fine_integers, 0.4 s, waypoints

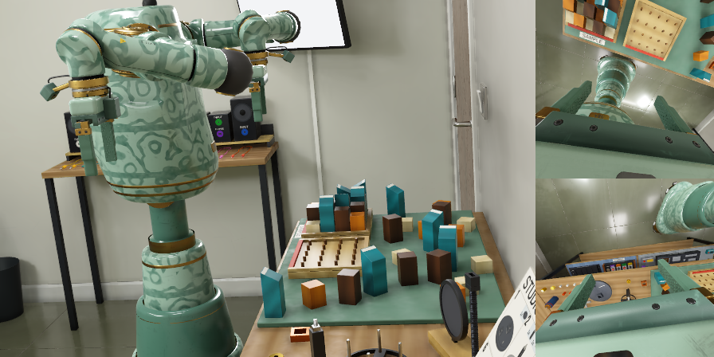R 39 -599 398, 0 0 -100, 0 100 0, 110. L 281 -49 384, 0 0 -100, 0 -100 0, 110. Base. Camera 466 -1871 638, -10 97 -23, 99 8 -10
3946,-59929,39813,-6,-31408,-18,11000,28063,-4941,38355,-31400,1,20,11000,0,0,0

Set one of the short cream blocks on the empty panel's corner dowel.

3913,-59831,39861,-5,-31412,2,11000,28033,-4866,38364,-31414,1,3,11000,2302,-7539,-710
